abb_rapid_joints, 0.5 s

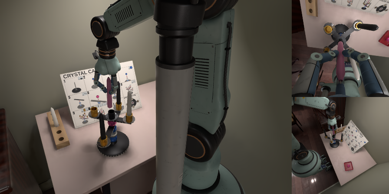R joints -8 -2 115 -1 58 132, 367 48 334, 2 0 -100, -55 -84 -1, 11, tips 0 -13 145, 11 7 145, -12 7 145. Torso joints 273. Base. Camera -165 403 769, 54 -59 -59, -70 -71 7
MoveAbsJ [-7.7,-2.2,114.7,-1.3,58.5,131.6], vmax, fine, tool0;
g_MoveTo 10.8;
Set_thumb [0.0,-12.5,145.3];
Set_index [11.5,6.9,145.4];
Set_middle [-12.2,7.4,145.5];
Set_torso [273.4];
Set_base [0.0,0.0,0.0];

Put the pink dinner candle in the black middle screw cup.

MoveAbsJ [-7.5,-2.4,117.1,-1.4,56.8,131.4], vmax, fine, tool0;
g_MoveTo 21.3;
Set_thumb [0.0,11.3,129.4];
Set_index [-19.4,-11.0,118.6];
Set_middle [19.7,-10.7,118.5];
